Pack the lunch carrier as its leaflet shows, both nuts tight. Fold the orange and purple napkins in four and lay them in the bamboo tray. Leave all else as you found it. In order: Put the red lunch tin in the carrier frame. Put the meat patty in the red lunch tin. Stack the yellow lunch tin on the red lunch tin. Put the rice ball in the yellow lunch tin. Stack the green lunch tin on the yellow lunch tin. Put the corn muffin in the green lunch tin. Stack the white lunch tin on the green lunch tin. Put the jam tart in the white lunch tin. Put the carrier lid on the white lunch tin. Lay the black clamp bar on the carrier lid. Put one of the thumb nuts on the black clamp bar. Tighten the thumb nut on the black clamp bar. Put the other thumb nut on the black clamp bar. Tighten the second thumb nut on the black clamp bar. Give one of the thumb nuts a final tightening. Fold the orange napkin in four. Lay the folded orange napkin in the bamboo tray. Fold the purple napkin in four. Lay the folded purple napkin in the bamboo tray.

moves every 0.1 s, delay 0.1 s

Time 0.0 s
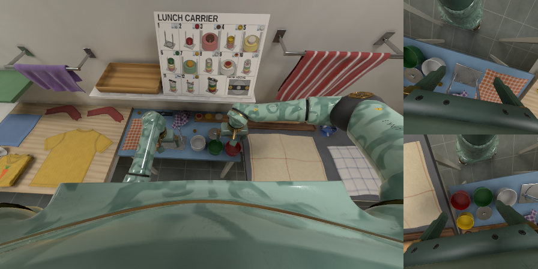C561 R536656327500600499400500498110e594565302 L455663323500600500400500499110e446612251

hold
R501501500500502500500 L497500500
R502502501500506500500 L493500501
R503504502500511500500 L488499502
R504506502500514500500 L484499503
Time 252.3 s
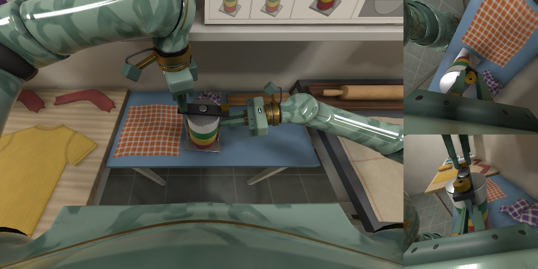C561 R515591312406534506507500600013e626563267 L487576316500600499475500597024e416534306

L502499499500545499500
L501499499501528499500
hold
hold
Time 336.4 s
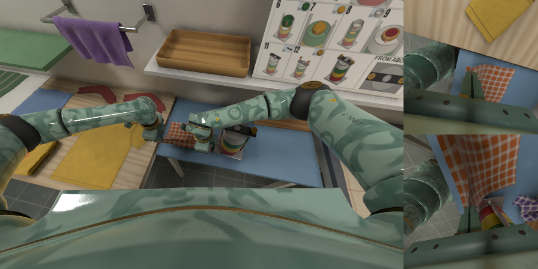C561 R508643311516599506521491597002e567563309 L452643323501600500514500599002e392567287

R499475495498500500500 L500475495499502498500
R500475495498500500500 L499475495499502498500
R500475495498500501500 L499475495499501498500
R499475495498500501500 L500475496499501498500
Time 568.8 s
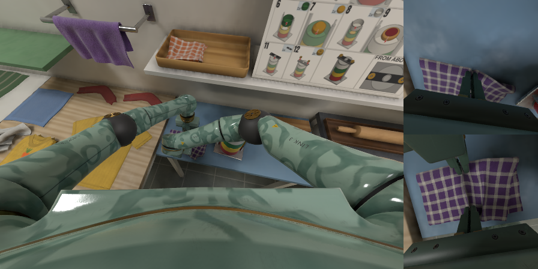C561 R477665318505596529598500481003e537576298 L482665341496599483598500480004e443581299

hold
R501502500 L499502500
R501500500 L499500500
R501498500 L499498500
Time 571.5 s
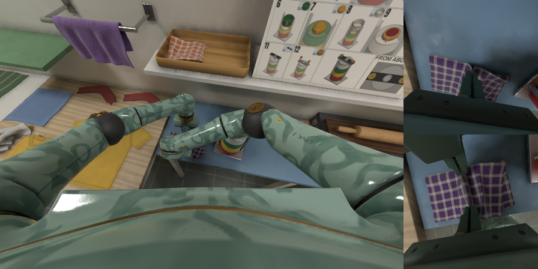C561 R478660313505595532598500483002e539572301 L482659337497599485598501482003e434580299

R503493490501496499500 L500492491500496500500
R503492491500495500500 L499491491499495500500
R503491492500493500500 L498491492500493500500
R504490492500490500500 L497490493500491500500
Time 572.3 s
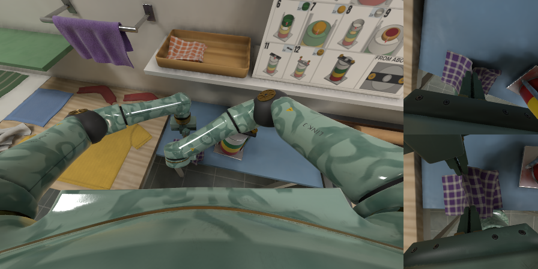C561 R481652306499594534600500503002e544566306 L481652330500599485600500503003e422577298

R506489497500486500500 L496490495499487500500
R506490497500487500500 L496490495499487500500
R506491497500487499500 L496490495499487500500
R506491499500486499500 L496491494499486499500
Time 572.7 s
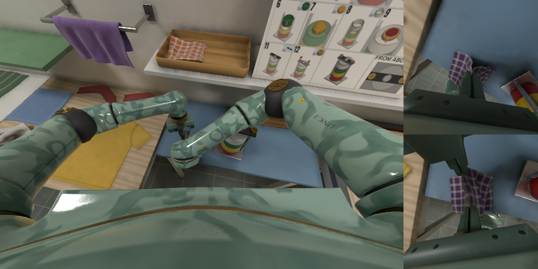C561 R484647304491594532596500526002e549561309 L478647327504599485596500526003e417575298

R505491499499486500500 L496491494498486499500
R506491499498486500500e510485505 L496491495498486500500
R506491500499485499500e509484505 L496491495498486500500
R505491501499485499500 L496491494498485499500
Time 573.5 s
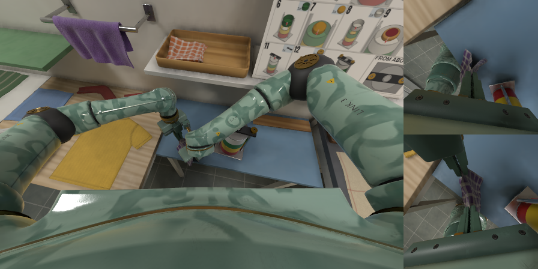C561 R489640305481595523577500563002e559549313 L475640323513598484577500563003e406571295

R505491503499486498500 L498491495498486498500
R505491504499486498500 L498491495499486498500
R505491504499486498500 L498491495499486498500
R505492503498486498500e501483501 L499491495498487498500
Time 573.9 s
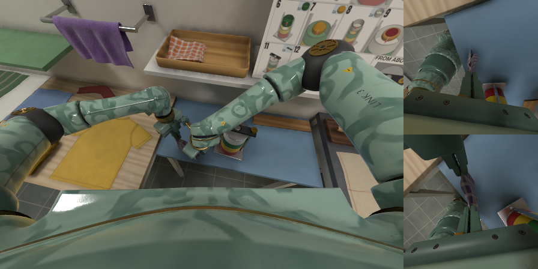C561 R492635306478596517560500580002e562543314 L474635321519597486560500580003e401569293

R505491504498486498500 L500491495498487498500
R504491505499486497500 L500491494499486498500
R504491504499486497500 L500491494499486498500
R504491504499487497500 L500492494499487497500
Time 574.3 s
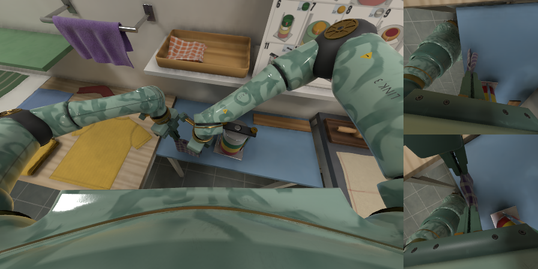C561 R493632308478597511543500590002e563535314 L474632319524596488544500590003e397568291

R503492504499488498500 L501492495499488497500
R502494503500491498500 L501494496499491498500
R502496501500494499500 L501497497499494499500
R501498500500497499500 L500498498
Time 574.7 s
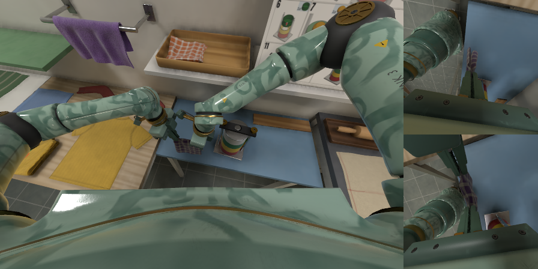C561 R495629310481598505524500597003e563531314 L474628317530595492524500597003e393567288

hold
hold
L500500500
hold
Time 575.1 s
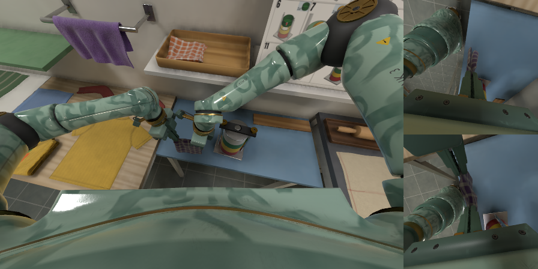C561 R495628310482598505521499598003e563530314 L474628316531595493522500598003e393567288

hold
hold
hold
R500498500 L500499500
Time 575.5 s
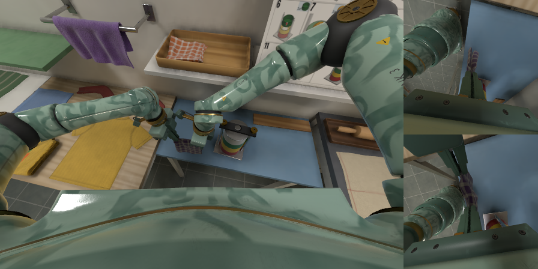C561 R495628310481598505521499598003e563530314 L474628316531595493522500598003e393567288

R500495500e503498499 L500495500e500495499
R500490500e505496498 L500490500501499500500e500490499
R500486500e505492498 L500485499e500485498
R501482499e505488497 L500481499e501481498
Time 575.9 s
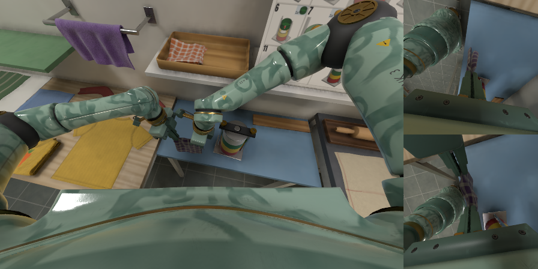C561 R495628311481598505521499598003e564531314 L474628317531595493521500598003e393567288

R500478499e505484496 L500478500e501477499
R500474500e505482497 L500475499e501476499
R500475500e505482497 L500475499e501477499
R500479499e503483497 L500478500e501479499
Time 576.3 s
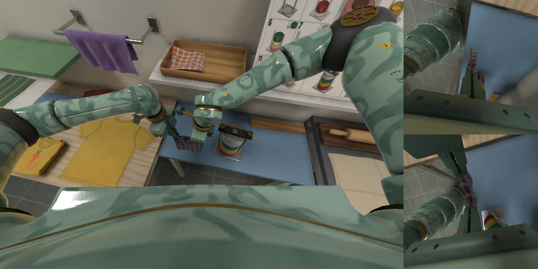C561 R495626313481598505521499598003e566534315 L474626319531595494521500598003e393567290

R500481499e502484497 L500481500e501480499
R500482500e502484497 L500482500e501481499
R500482500e502484498 L500482499e501482499
R500482500e502485498 L500482499e501482499
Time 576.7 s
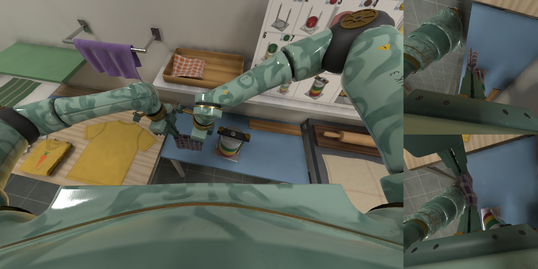C561 R495626314481598505521499598003e567535315 L474626320531595494521500598003e393566290

R501482500e502484498 L500482500e501482499
R501482500e502484498 L500482500e502482499
R500482499e502484498 L501481499e501481499
R500482499e501484498 L501481499e501481499
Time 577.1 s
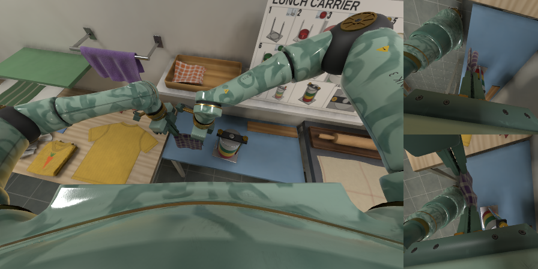C561 R495626315481598505521499598003e568535315 L474626321531595494521500598003e393565291

R500480499e502483498 L500480500e501480499
R500478500e502481498 L500479500e501479499
R500478500e502481498 L500479499e501479499
R500479499e501482499 L500479499e501479499
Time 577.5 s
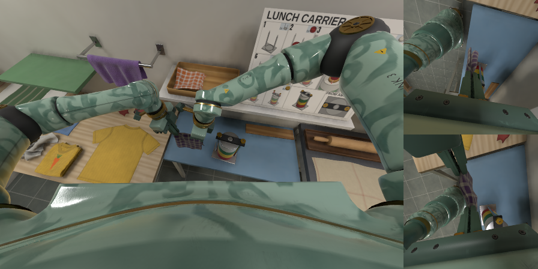C561 R495626316481598505521499598003e568537315 L474626322531595494521500598003e394566291

R500479499e501481499 L500478500e501478500
R500480500e501482499 L500480500e501479500
R500480500e502483499 L500480499e501480500
R500480500e502483499 L500480499e501481500
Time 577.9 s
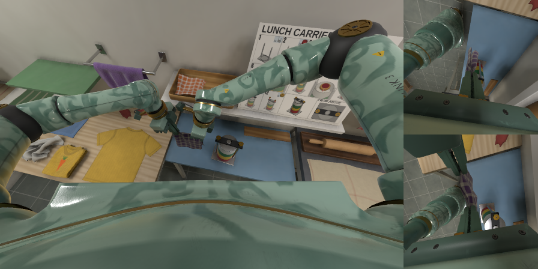C561 R495627317481598505521499598003e569537315 L474626323531595494521500598003e394565292

R500480499e502483499 L500480500e501481500
R500480499e502484499 L500480500e501480500
R500481500e502484499 L500481499e501480500
R501485500e501486499 L500484499e501482499
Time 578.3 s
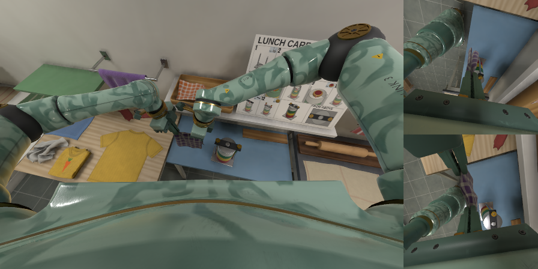C561 R495627317481598505521499598003e569540315 L474626323531595494521500598003e394566292

R501489500e501491499 L500489500e502487499
R500493499 L500493500
L500497500500500500500
hold
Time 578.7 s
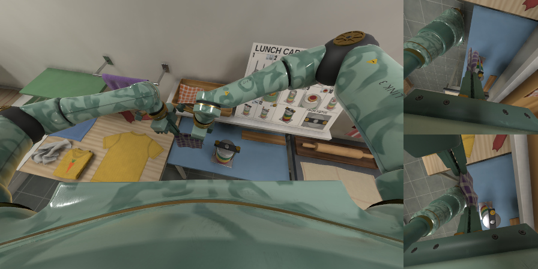C561 R495628317481598505521499598003e570541315 L474628323531595494521500598003e394566292

hold
hold
hold
hold
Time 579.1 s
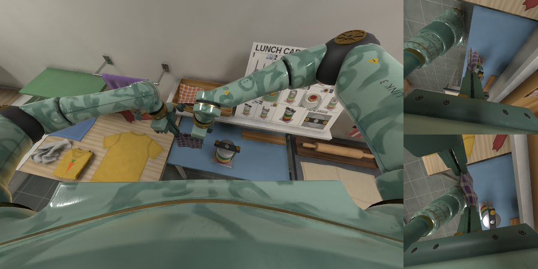C561 R495628317481598505521499598003e570541315 L474628323531595493522500598003e394566292

R501495500 L500495499
R501490500 L501490499
R502483500 L502483499
R503477500500499500500 L503477499
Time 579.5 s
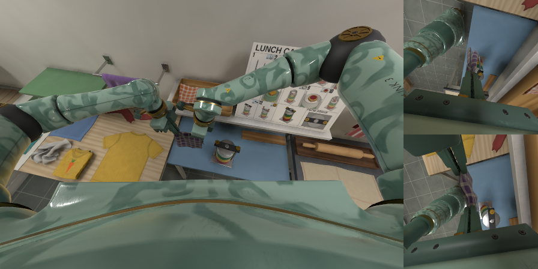C561 R496625317481598505521499598003e571540315 L475625323531595494521500598003e394564292

R504474500 L504474500500499500500
R505474501500499500500 L505475500
R505476501 L505476501
R506478501 L506477501
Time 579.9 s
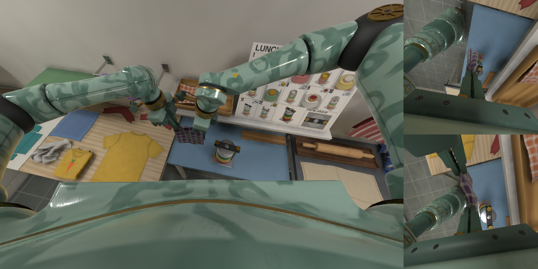C561 R497614318481598505520499598002e574532315 L476614323531595494520500598003e394559294

R506479502 L506479502
R507480502500499500500 L506481502
R508482503 L508482503500499500500
R509483505501500499500 L509483505501499500500
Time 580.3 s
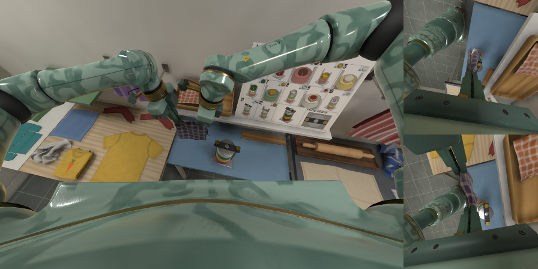C561 R500605319481598505519499598003e578526314 L479605324531595494520500598003e395554297

R511484509503500499500 L511484509503500500500
R512484512505500499500 L513484512505500499500
R514485515507500499500 L514485515507500498500
R515486518508500498500 L515486518508500498500
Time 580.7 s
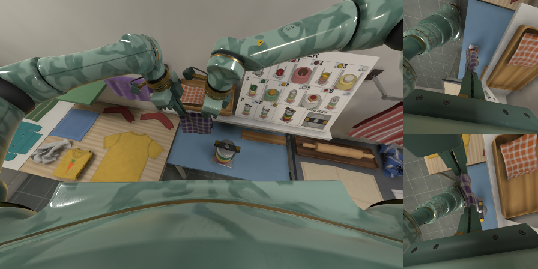C561 R504599323482598509519495598003e582521312 L483599328531595498520495598003e399550301

R515488519508500498500 L515488519509500498500
R515490520508500498500 L515490520509500498500
R514493520509500498500 L514493520509500498500
R514496519509500498500 L514495519508500498500
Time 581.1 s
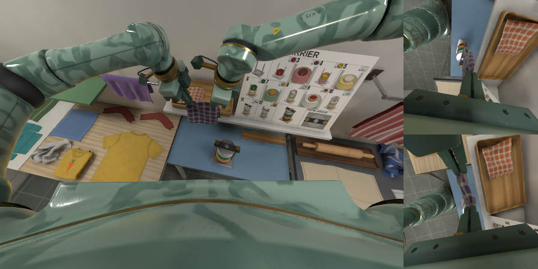C561 R512593333485596522519481596002e587516309 L491593338534593511520481596003e404549304

R513498519508500498500 L513498519508499498500
R512499519508500498500 L512499519509499498500
R512500520509500498500 L512500520509500498500
R513500520509500498500 L512500520509500498500
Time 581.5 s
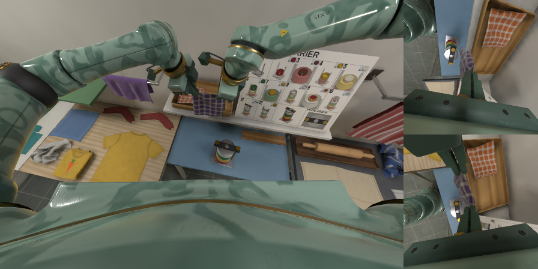C561 R517593340487594533518470594002e590515308 L496592346536591522519470594003e409551306

R513500521509501498500 L512500521509500498500
R512500521509501498500 L512500521509500498500
R511500521509500498500 L511500521509500498500
R510500522509500499500 L510500521509500498500
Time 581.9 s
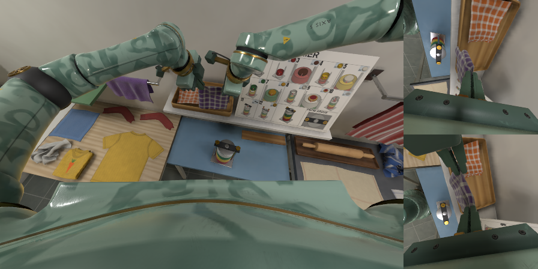C561 R523593351490588547517455588002e592515307 L502593356539585534518456588003e414553307

R509500522509500499500 L509501522509500498500
R508500522509500498500 L508501522509499498500
R507501521508500498500 L507501522508499498500
R506502521507500499500 L505502522507500498500
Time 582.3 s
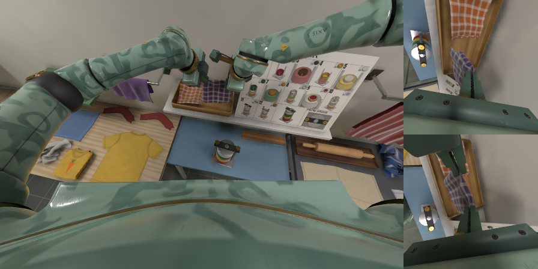C561 R527594361492581558516444581002e593517307 L506593366541579545517445582003e418557308

R505504521507500499500e496505503 L504503522507500498500
R504505522506500498500 L505505521507500499500
R504506522506500498500 L504507521507500499500
R505507522506500499500 L504507522506500498500
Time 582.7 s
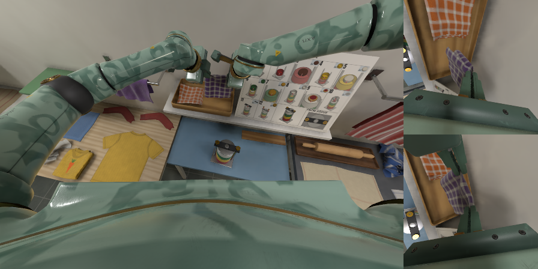C561 R529596371494576565514436576002e591520308 L508595376543573553516437576003e422559308

R505507521506500499500 L504507522506500498500
R504507519506500499500 L504508519505500499500
R503506514 L502506514504499499500
R501503509502500500500 L501504509
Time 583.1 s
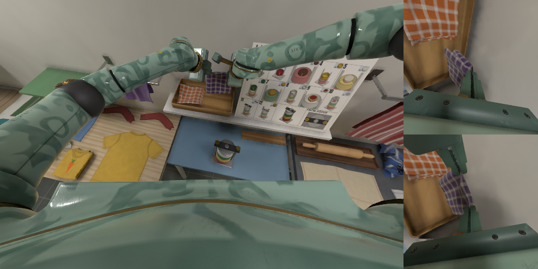C561 R530599379495571571513430571002e589525310 L509598384544569558515431571003e427562308

L500501504501500500500
R500499500
hold
hold
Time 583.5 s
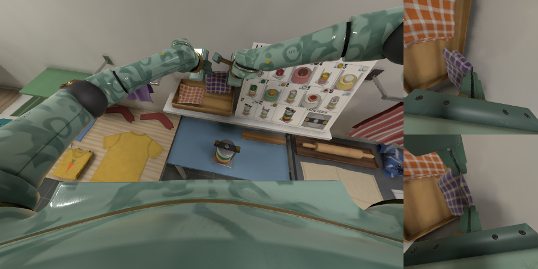C561 R531600382495569572513429569002e589526310 L510600387544567559514429569003e429562309

hold
hold
hold
hold
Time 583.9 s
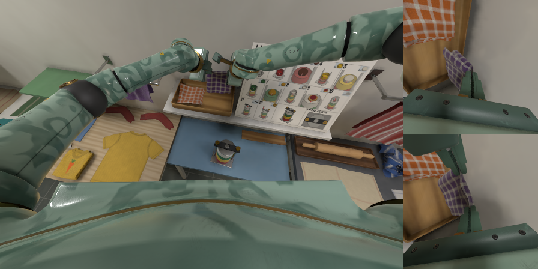C561 R531600382495569572513429569002e589526310 L510600387544567559514429569003e429562309

hold
hold
hold
hold
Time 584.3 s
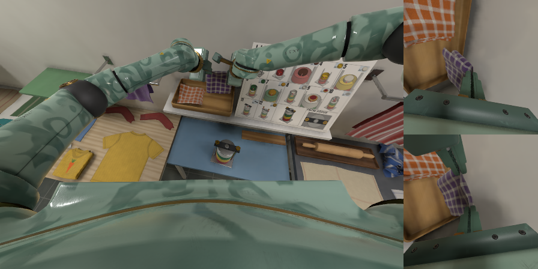C561 R531600382495569572513429569002e589526310 L510599387544567559514429569003e429562309

hold
hold
R499500500502501499500 L500501501501500499500
R499500502503502498500 L499502503502501498500
R499502504504503497500 L499502505503503497500
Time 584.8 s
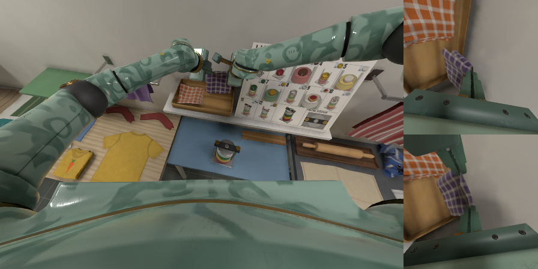C561 R531600382495569573514428569002e588527311 L510600387544567560514429569003e429563309

R499503507504504496500 L500503507504503496500
R500504508504504496500 L500504507504503495500
R501504508503503497500 L500504507503503496500
R501504507502502497500 L501504508502503497500
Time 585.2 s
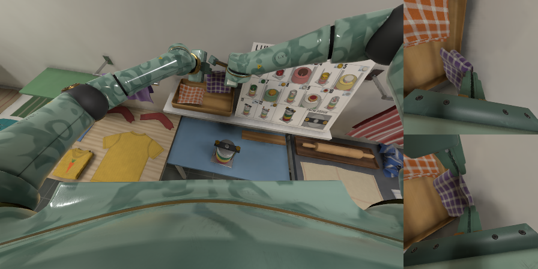C561 R531601385503564576513424564002e583528312 L510601390551561561513425565003e428565308

R501505507501502498500 L502505508501503498500
R501506507500502499500 L502505507
R502506505 L501505505500501499500
R501505501499500500500 L500505501
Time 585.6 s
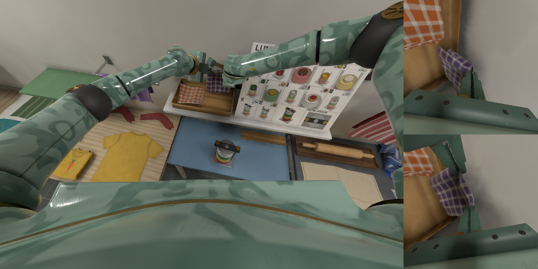C561 R531604388507563577513423562002e579531314 L510604394555558560513423563003e431565308

R499504496 L499505496499499500500
R498503492497499501500 L499504492497499502500
R498503490496498502500 L498503489496499503500
R498503489496498503500 L498503489496498503500
